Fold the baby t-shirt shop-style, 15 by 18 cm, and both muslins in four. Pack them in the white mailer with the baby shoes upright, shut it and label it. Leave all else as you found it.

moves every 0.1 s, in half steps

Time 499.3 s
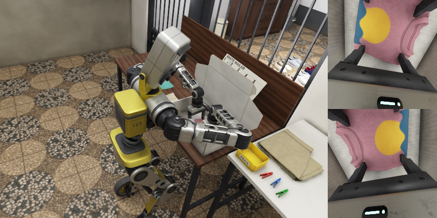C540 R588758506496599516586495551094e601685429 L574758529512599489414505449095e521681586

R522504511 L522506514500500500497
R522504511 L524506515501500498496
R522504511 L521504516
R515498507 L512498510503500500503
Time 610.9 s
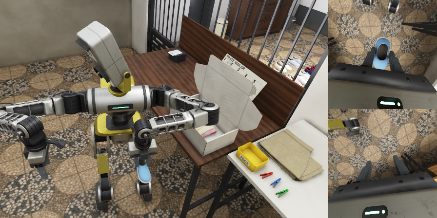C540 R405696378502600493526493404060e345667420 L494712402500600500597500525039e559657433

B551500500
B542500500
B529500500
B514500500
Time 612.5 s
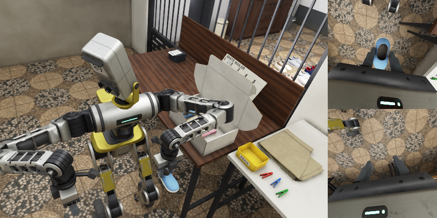C540 R442696347504600494552493415060e372667371 L521712396500600500586500551039e576657439

B507500564
R500500500 B508500567
B508501570
B508501573
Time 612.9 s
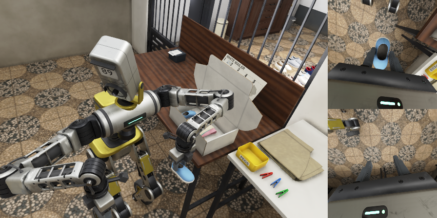C540 R465696343505600495567493426060e395667351 L534712405500600500576500565039e580657460

B509501576
B509500579
B509500581
R502500501 B509501582
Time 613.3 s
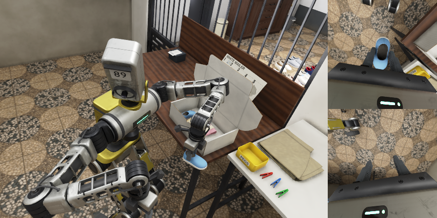C540 R496696344506600496582493444060e426667335 L548712420500600500558500582039e580657485

B509501583
L502500501 B509501584
B510501585
B510501585
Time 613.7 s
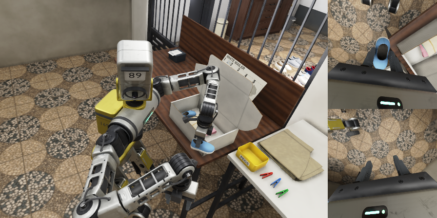C540 R533696355507600498595493470060e463667327 L560712443500600500532500595039e574657511

B509501584
B509500583
B509500582
B509501581
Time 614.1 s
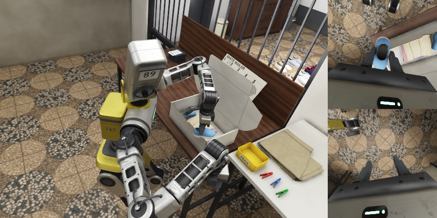C540 R557696370507600499599493492060e501667328 L564712462500600500510500599039e561657534

B509501579
B509501576
B508500573
B508500570
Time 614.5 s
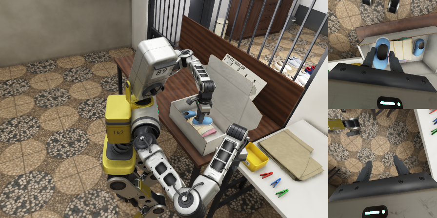C540 R581696395507600501598493518060e534667338 L564712486500600500484500599039e544657552

R498500499 B507500566
B507501562
B507501559
B506500555
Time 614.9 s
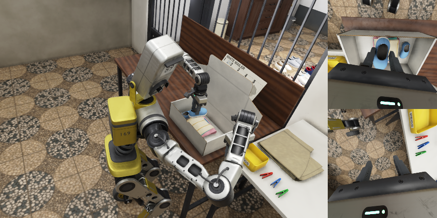C540 R592696413507600502594493534060e558667352 L560712500500600500468500595039e527657564

B505500550
L500498497 B505500544
B505500539
B504500534
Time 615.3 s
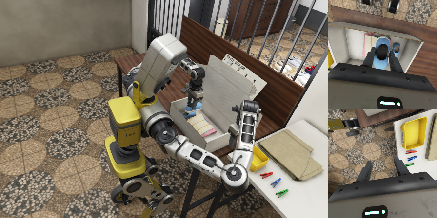C540 R600696431506600503588493548060e574667364 L555712512500600500453500588039e514657570

R500500497 B503500529
B502500523
B502500518
L501500498 B502500512
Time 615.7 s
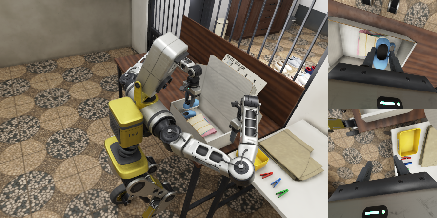C540 R602696439506600504584493554060e582667371 L552712517500600500448500585039e506657572

B501500506
hold
hold
hold
R500500500
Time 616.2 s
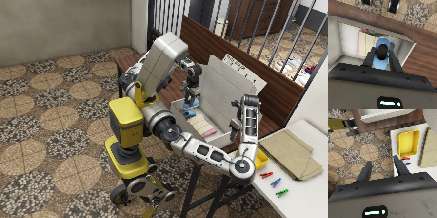C540 R603696440506600504584493554060e583667372 L552712518500600500447500585039e506657572

hold
hold
L522504477
L546508453500502500500
L557510443
